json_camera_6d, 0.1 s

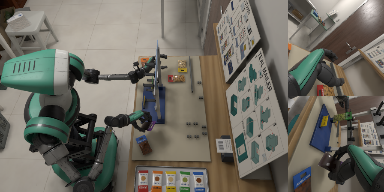R 13 155 1324, 67 59 45, 45 -80 39, 51, tips 15 11 124, 24 78 126, 6 78 126, -10 42 56, -22 41 51. L 132 -213 1532, 100 -1 -9, -4 83 -56, 65, tips 15 -6 124, 24 -86 125, 6 -87 125, -10 -41 66, -21 -39 59. Base. Camera 2079, -7 -57 -82
{"right": {"position": [0.013, 0.155, 1.324], "rotation": [-0.589, 0.060, 0.806, 0.451, -0.803, 0.390], "gripper": 0.051, "thumb": [0.015, 0.011, 0.124], "index": [0.024, 0.078, 0.126], "middle": [0.006, 0.078, 0.126], "ring": [-0.010, 0.042, 0.056], "little": [-0.022, 0.041, 0.051]}, "left": {"position": [0.132, -0.213, 1.532], "rotation": [-0.080, -0.558, -0.826, -0.038, 0.830, -0.556], "gripper": 0.065, "thumb": [0.015, -0.006, 0.124], "index": [0.024, -0.086, 0.125], "middle": [0.006, -0.087, 0.125], "ring": [-0.010, -0.041, 0.066], "little": [-0.021, -0.039, 0.059]}, "base": [0.000, 0.000, 0.000]}

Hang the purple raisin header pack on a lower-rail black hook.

{"right": {"position": [-0.003, 0.133, 1.334], "rotation": [-0.474, 0.159, 0.866, 0.424, -0.821, 0.383], "gripper": 0.036, "thumb": [0.016, 0.023, 0.123], "index": [0.023, 0.072, 0.124], "middle": [0.006, 0.071, 0.124], "ring": [-0.010, 0.042, 0.056], "little": [-0.021, 0.041, 0.052]}, "left": {"position": [0.132, -0.213, 1.532], "rotation": [-0.080, -0.558, -0.826, -0.038, 0.830, -0.557], "gripper": 0.065, "thumb": [0.015, -0.007, 0.124], "index": [0.024, -0.087, 0.125], "middle": [0.006, -0.087, 0.125], "ring": [-0.010, -0.040, 0.065], "little": [-0.021, -0.039, 0.060]}, "base": [0.000, 0.000, 0.000]}
